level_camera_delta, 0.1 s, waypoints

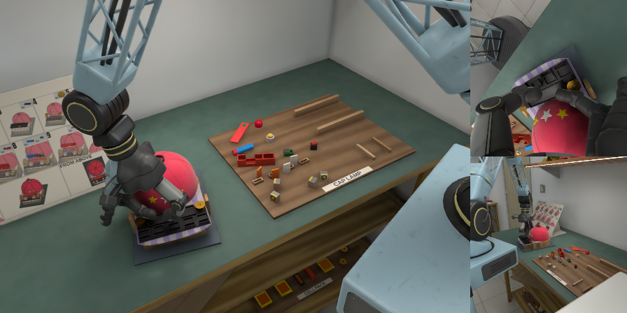R -192 584 510, 22 97 -8, -92 23 31, 22, tips 0 -24 158, 30 124 157, 0 22 160, -30 124 157. Camera 656, -4 64 77, 100 6 0

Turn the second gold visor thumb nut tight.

R501494499500501499499t500500500i500499500m500500502r500499501
